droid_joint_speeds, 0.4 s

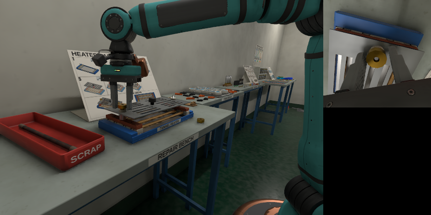R joints -63 6 94 0 79 98, 364 587 93, -1 0 -100, 58 82 0, 36. Camera -136 673 217, 89 -39 -25, -40 -92 3

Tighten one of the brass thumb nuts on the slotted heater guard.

[0.00, 0.00, 0.00, 0.00, 0.00, -2.00, 0.67]
